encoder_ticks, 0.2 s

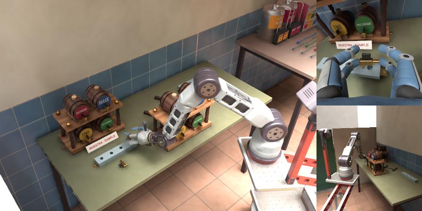R joints 2 48 112 -135 52 -95, 989 -160 86, 72 -58 -38, -67 -72 -16, 41, tips 19 -29 147, 18 28 146, -18 31 147, -18 -31 147. Torso joints 366. Base. Camera 925 1134 1329, -5 -78 -63, -100 6 0
2066,2592,3318,516,2638,962,41,19,-29,147,18,28,146,-18,31,147,-18,-31,147,366,0,0,2048

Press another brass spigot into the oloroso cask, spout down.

2073,2603,3320,495,2668,901,41,19,-29,146,18,29,146,-18,-6,133,-18,5,133,366,0,0,2048
